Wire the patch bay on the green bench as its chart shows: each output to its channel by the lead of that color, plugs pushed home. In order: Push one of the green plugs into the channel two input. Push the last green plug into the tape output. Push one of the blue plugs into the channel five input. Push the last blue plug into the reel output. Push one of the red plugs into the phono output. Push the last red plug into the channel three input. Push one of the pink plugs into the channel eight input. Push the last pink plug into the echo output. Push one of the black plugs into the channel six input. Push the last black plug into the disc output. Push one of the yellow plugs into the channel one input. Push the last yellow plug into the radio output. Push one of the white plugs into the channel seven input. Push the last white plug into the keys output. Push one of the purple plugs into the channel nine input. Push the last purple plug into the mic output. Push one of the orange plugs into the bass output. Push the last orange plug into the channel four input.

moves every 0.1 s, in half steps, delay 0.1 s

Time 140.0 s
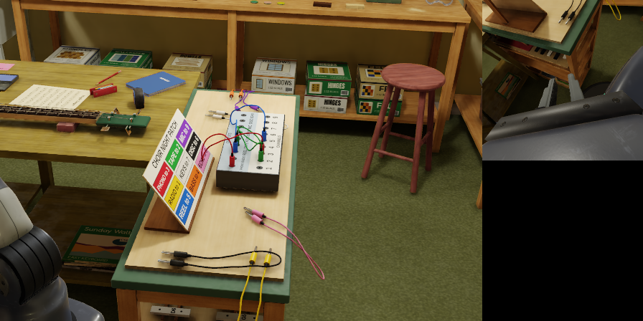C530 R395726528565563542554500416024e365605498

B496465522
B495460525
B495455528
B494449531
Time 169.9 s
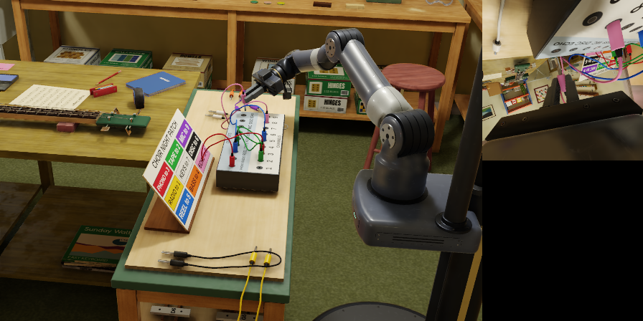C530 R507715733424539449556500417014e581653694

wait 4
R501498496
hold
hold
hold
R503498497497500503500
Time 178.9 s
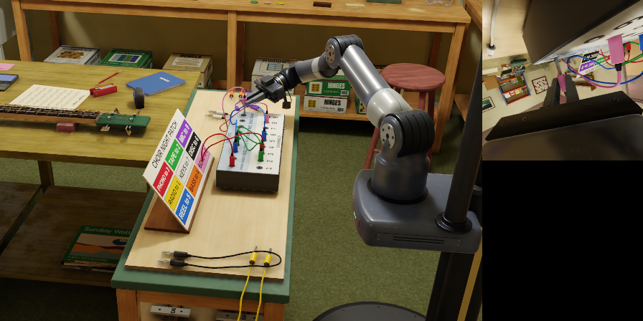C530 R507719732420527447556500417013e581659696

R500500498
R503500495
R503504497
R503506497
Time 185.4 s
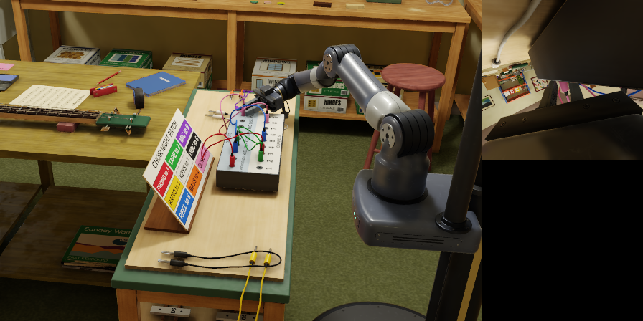C530 R507726732419524446555501417023e581666698

R549476528503500495500
R565466539507500489500
R572446534510496476500
R562430515513492464500
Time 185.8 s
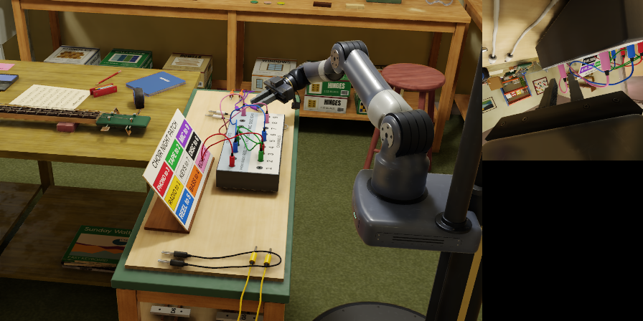C530 R520718740422534447556499417023e588660699

R532424477511484453500
R505422439507478446500
R487428419510476445500
R483430411515476446500
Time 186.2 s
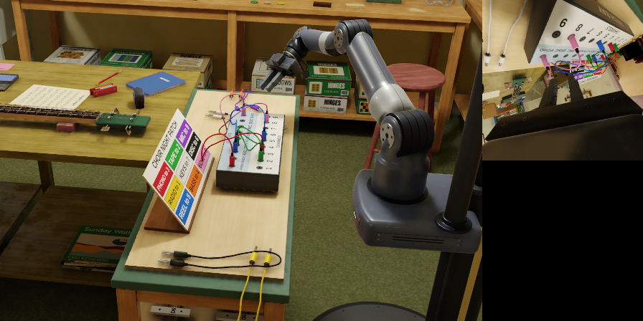C530 R523702730449563442564483425023e583640689

R480436406521474449500
R479442402525472450500
R477448400528472455500
R474448395533470459500
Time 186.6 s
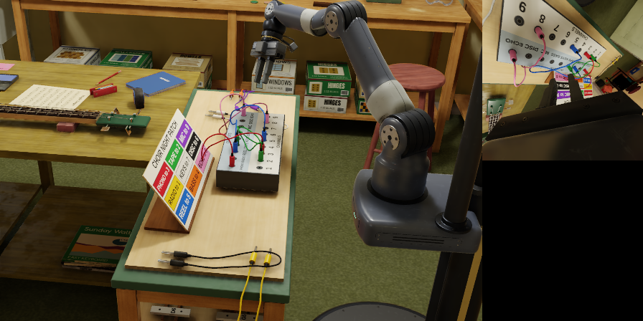C530 R518690709488585449569471434023e574624671

R474456395535470465500
R473460392536468470500
R475468391537468474500
R473472390538468479500
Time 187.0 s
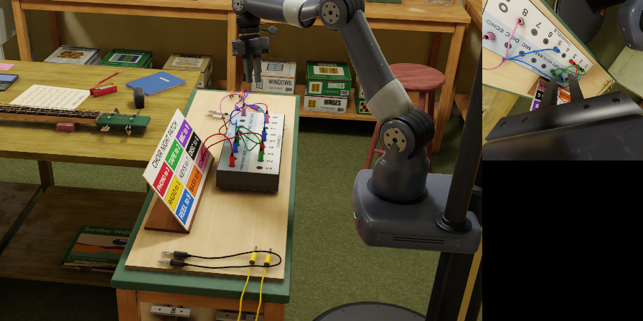C530 R513681686518595476577471443023e568612649

R472478388537466484500
R472484390536464488500
R473490390537462493500
R472496388536462496500
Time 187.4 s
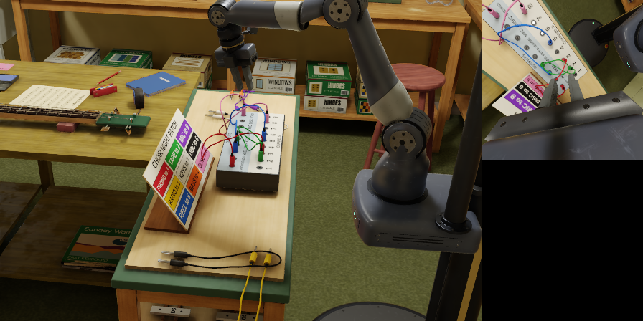C530 R506678661529595511588478458023e568605629

R472502388533460500500
R471506386533458502500
R471512386532456506500
R472518388529454507500
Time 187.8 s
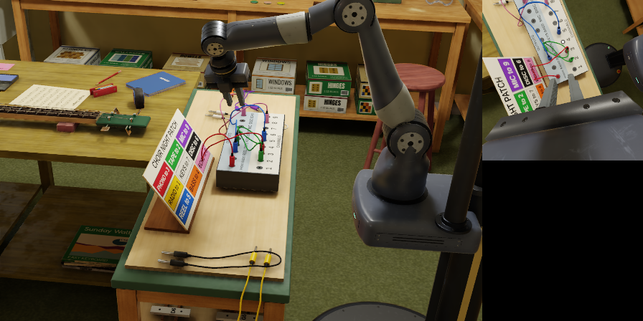C530 R500680637519588543598487483023e569603613

R472526388527450509500
R472534388524448512500
R472542390521446514500
R473546394519444513500
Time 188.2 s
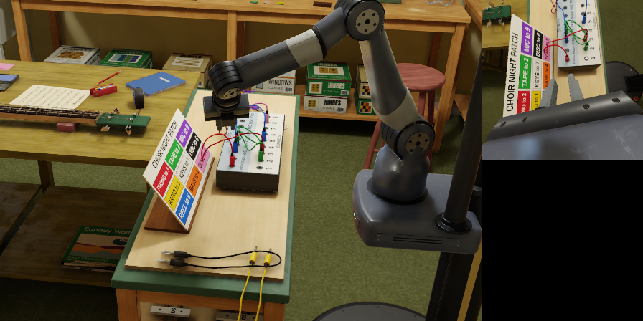C530 R494687612492578562598495520023e571603600

R475552401516444512500
R476558404511444513500
R478564406509442513500
R477568410508440510500
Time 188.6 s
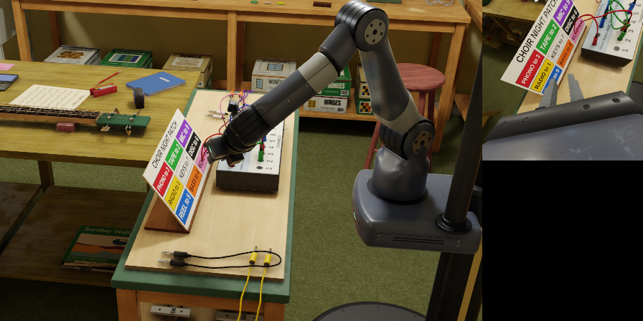C530 R488699590458569559581499559023e570606589

R475572416504440507500
R475578418502440507500
R476582422501440506500
R476584430501442502500
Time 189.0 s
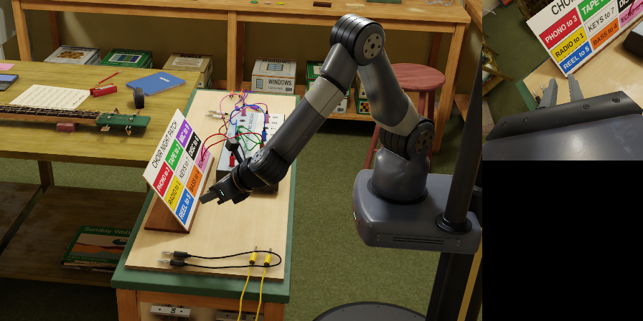C530 R482716572433564536547500588023e565612581

R478582439500448500500
R477574451498458500500
R478556472498472500500
R481540485500482500500
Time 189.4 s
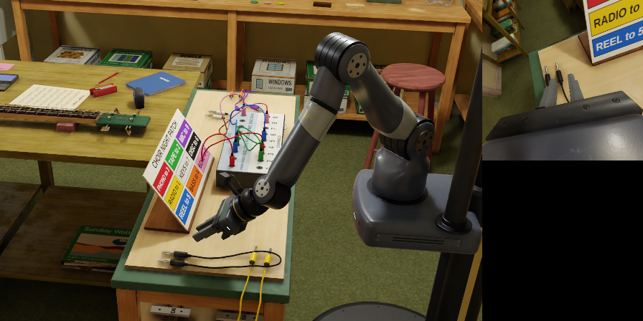C530 R478732560425565513517500598023e557621576

R487524495
R494510501
hold
hold
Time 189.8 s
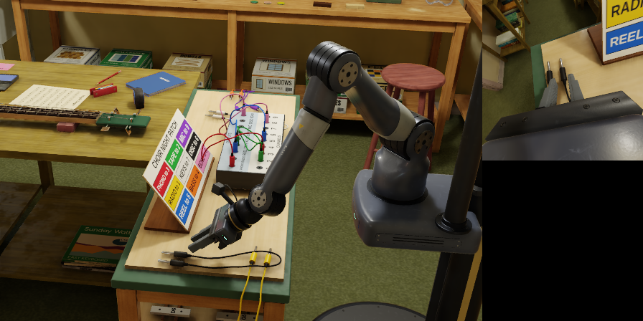C530 R476736559424564511514500599023e555624576

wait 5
R501500504
R501500506
hold
hold
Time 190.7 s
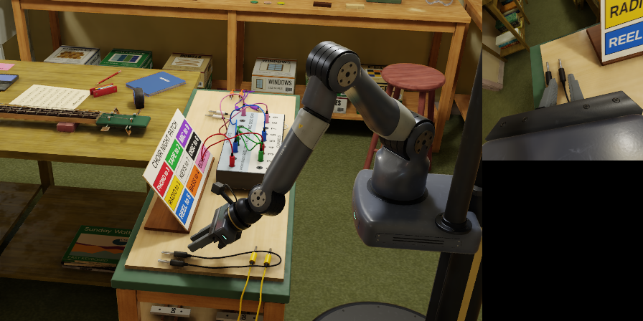C530 R476736560424564511514500599023e554624576

hold
R491500502
R476506504500502500500
R470516505500504500500
R472526505498504500500
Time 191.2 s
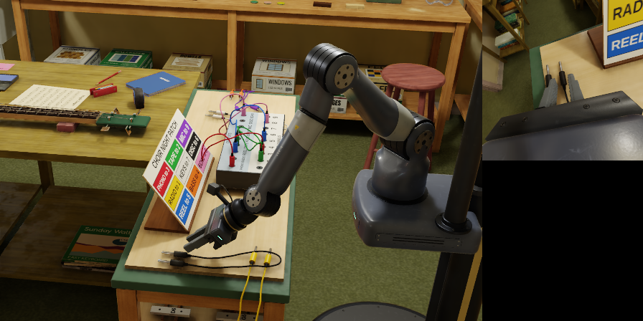C530 R471738560425565512515500599023e552627576

R480526505
R491522504
R498514501500500502500
R502506500
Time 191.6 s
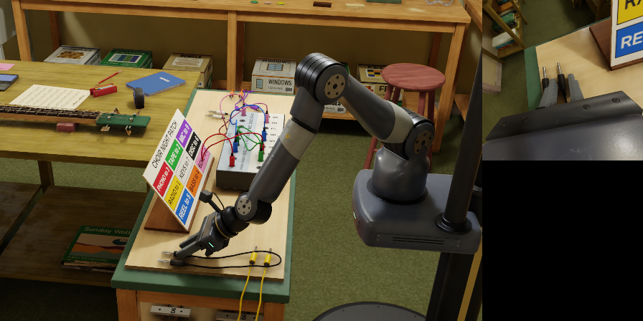C530 R468743560425564512516500599023e548631575

hold
hold
R501498502
R501498502500500500476
hold
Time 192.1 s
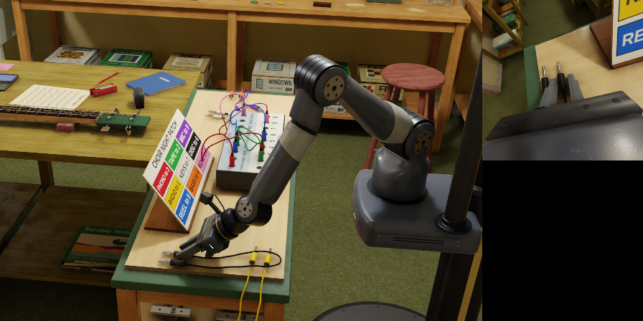C530 R468744560424564512516500599023e548632575

hold
hold
hold
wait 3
R501486502
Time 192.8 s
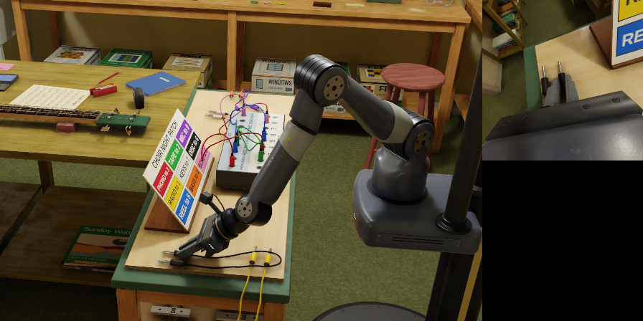C530 R468744560424564512516500599013e548632575

R503468505500502500500
R509444515500506500500
R515420524500510500500
R524404543499516498500
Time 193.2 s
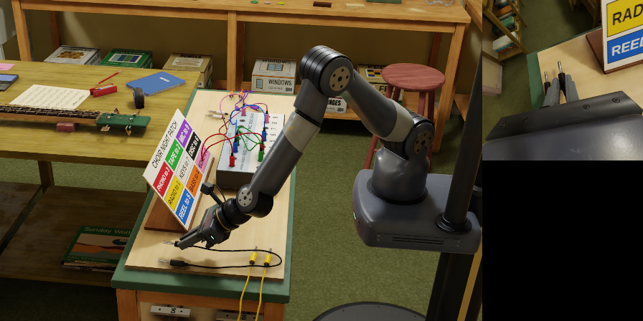C530 R469735562425564514519500598013e551627577

R532398562499522498500
R539404576499528496500
R543412583497532495500
R548416590497534495500
